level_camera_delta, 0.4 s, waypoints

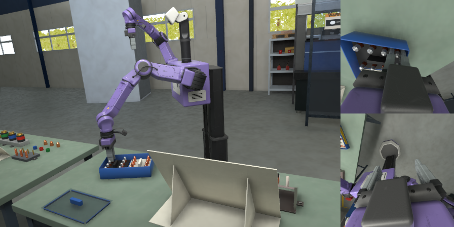R -255 37 1839, 0 100 0, -21 0 98, 94. L -360 579 1268, 2 100 0, 7 0 100, 18. Base. Camera 1478, -2 27 96, 100 8 0

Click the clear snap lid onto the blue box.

R500500500 L501430536500500500500
